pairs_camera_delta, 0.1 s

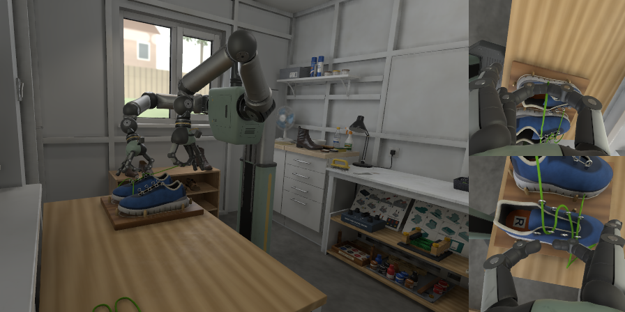R -411 69 1250, 36 90 -24, -70 9 -71, 16, tips 0 -18 129, 23 95 136, 0 16 130, -23 102 129. L -194 40 1045, 0 100 -7, -70 -5 -72, 0, tips 0 8 129, 23 -77 145, 0 -4 131, -23 -78 145. Base. Camera 1216, 5 -98 -17

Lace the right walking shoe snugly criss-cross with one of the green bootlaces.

R: position x=+0 y=+0 z=+0 grip=-1 thumb thumb_x=+0 thumb_y=+0 thumb_z=+0 index index_x=+0 index_y=+5 index_z=-4 middle middle_x=+0 middle_y=+0 middle_z=+0 ring ring_x=+0 ring_y=+0 ring_z=+0 | L: position x=+2 y=+0 z=-1 thumb thumb_x=+0 thumb_y=-9 thumb_z=-6 index index_x=+0 index_y=+0 index_z=+0 middle middle_x=+0 middle_y=+14 middle_z=-10 ring ring_x=+0 ring_y=+0 ring_z=+0 | base forward=+0 left=+0 turn_left=+0.0
